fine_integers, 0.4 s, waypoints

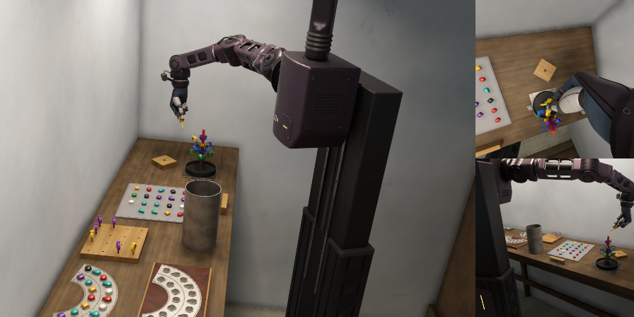R 242 -612 1055, -19 68 -71, 19 -68 -70, 0, tips 13 34 105, 14 45 106, 5 37 57, -8 34 51, -18 33 47. Base. Camera 683 1199 1740, -32 -86 -41, -95 31 10
24216,-61210,105508,-23414,-3230,1387,0,1290,3445,10529,1370,4458,10587,522,3696,5726,-795,3447,5125,-1783,3315,4656,0,0,0

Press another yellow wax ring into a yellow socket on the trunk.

16690,-62963,103205,-23234,1859,816,0,1350,4206,10261,1393,4165,10457,520,3695,5715,-800,3459,5107,-1764,3313,4651,-21,-12,0
